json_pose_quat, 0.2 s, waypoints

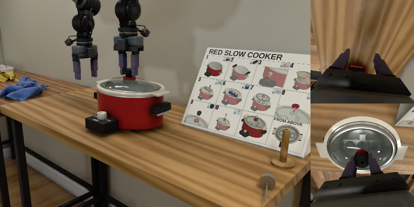R 331 -145 187, 0 0 -100, 28 -96 0, 37. L 320 121 141, 0 0 -100, 100 8 0, 72. Base. Camera -361 -991 369, 67 69 -26, 72 -70 0
{"right": {"position": [0.331, -0.145, 0.187], "rotation": [0.001, -0.990, -0.144, 0.001], "gripper": 0.037}, "left": {"position": [0.320, 0.121, 0.141], "rotation": [0.001, -0.678, -0.735, 0.001], "gripper": 0.072}, "base": [0.000, 0.000, 0.000]}

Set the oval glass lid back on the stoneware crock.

{"right": {"rotation": [0.001, -0.990, -0.143, 0.000], "gripper": 0.050}}
